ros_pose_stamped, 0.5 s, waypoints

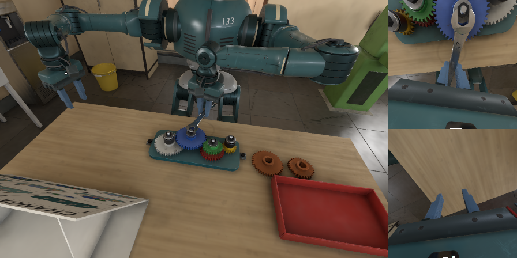R 365 -410 120, -1 0 -100, 97 -25 -1, 46. L 291 18 78, 0 0 -100, -35 -94 0, 17. Base. Camera 822 56 502, -71 -10 -69, -16 99 3
right_pose: {position: {x: 0.3654, y: -0.4102, z: 0.1205}, orientation: {x: -0.790, y: -0.613, z: 0.002, w: 0.002}}
right_gripper: {position: 0.0459}
left_pose: {position: {x: 0.2908, y: 0.0183, z: 0.0776}, orientation: {x: -0.984, y: 0.176, z: 0.000, w: 0.001}}
left_gripper: {position: 0.0168}
base: {forward: 0.0000, left: 0.0000, turn_left: 0.000}

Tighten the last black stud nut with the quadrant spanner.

right_pose: {position: {x: 0.3652, y: -0.4103, z: 0.1207}, orientation: {x: -0.790, y: -0.613, z: 0.002, w: 0.002}}
left_pose: {position: {x: 0.2840, y: 0.0041, z: 0.1127}, orientation: {x: -0.992, y: 0.126, z: 0.001, w: 0.001}}
left_gripper: {position: 0.0000}
base: {forward: -0.0001, left: -0.0002, turn_left: 0.000}
